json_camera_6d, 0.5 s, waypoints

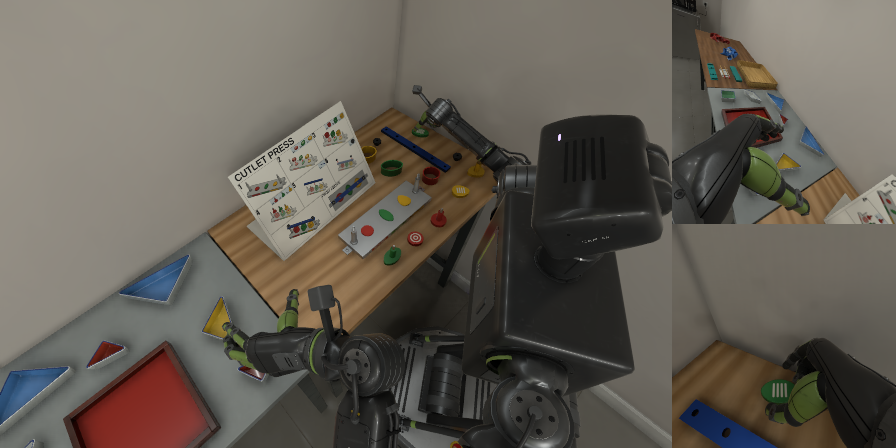R 323 -377 1269, -31 24 92, 68 -62 39, 37, tips 15 11 125, 15 83 126, 7 44 74, -10 41 66, -22 39 60. L -122 147 557, -35 -29 89, 87 -45 20, 96, tips 15 12 123, 21 -106 124, 4 -106 125, -13 -107 122, -28 -104 102. Base. Camera 886, -6 -58 -81
{"right": {"position": [0.323, -0.377, 1.269], "rotation": [-0.663, -0.748, -0.025, 0.682, -0.618, 0.391], "gripper": 0.037, "thumb": [0.015, 0.011, 0.125], "index": [0.015, 0.083, 0.126], "middle": [0.007, 0.044, 0.074], "ring": [-0.010, 0.041, 0.066], "little": [-0.022, 0.039, 0.060]}, "left": {"position": [-0.122, 0.147, 0.557], "rotation": [-0.342, -0.846, -0.410, 0.871, -0.449, 0.199], "gripper": 0.096, "thumb": [0.015, 0.012, 0.123], "index": [0.021, -0.106, 0.124], "middle": [0.004, -0.106, 0.125], "ring": [-0.013, -0.107, 0.122], "little": [-0.028, -0.104, 0.102]}, "base": [0.000, 0.000, 0.000]}

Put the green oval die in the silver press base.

{"right": {"position": [0.328, -0.361, 1.286], "rotation": [-0.653, -0.757, -0.017, 0.695, -0.608, 0.385], "gripper": 0.038, "thumb": [0.015, 0.011, 0.125], "index": [0.015, 0.083, 0.126], "middle": [0.007, 0.044, 0.074], "ring": [-0.010, 0.040, 0.066], "little": [-0.021, 0.039, 0.060]}, "left": {"position": [-0.122, 0.147, 0.557], "rotation": [-0.341, -0.845, -0.411, 0.871, -0.449, 0.199], "gripper": 0.096, "thumb": [0.015, 0.012, 0.123], "index": [0.021, -0.106, 0.124], "middle": [0.004, -0.106, 0.125], "ring": [-0.013, -0.107, 0.122], "little": [-0.028, -0.104, 0.102]}, "base": [0.000, 0.000, 0.000]}
